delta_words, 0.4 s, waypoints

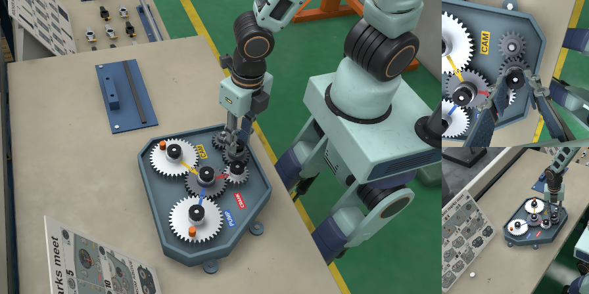R 90 727 653, 0 100 0, 71 -1 70, 31. Base. Camera 828, 5 75 65, 100 -7 0

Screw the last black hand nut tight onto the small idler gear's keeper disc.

R tipaway 0 open 15
